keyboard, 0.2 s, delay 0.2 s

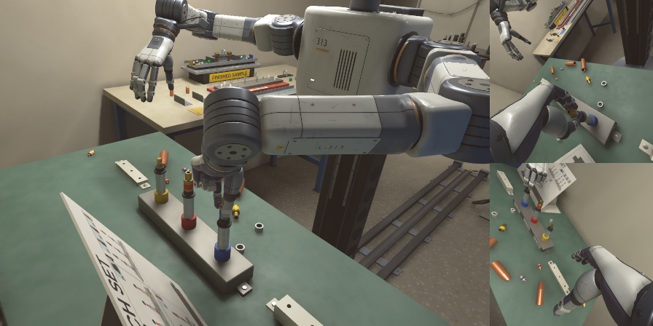R -209 270 867, 0 100 0, -32 0 -95, 96, tips 15 -12 123, 21 106 124, 4 106 125, -13 107 122, -28 104 102. L -11 346 472, 0 100 -1, 20 -1 -98, 18, tips 15 -30 123, 24 -62 125, 6 -63 125, -10 -43 56, -22 -42 51. Base. Camera 502, 3 48 88, 100 -7 0

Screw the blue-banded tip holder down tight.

L> q19 x1
